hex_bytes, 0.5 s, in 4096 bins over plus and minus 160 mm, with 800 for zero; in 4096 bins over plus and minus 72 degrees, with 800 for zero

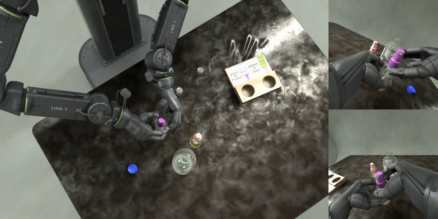R -13 1158 246, 66 67 34, 49 -4 -87, 38, tips 12 14 104, 20 65 105, 5 65 105, -8 34 56, -18 33 50. L -6 1199 251, -41 44 -80, -89 -1 45, 32, tips 13 -16 105, 20 -60 106, 5 -60 105, -9 -36 47, -18 -35 43. Base. Camera 1287, 0 97 24, 100 0 0

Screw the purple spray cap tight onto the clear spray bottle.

83284E69A8CD72E62987D80080080080080080080080080080080080080C8007FF95D8297EB7536A78B9CAB7F18057F6800800800800800800800800800800800800800800800
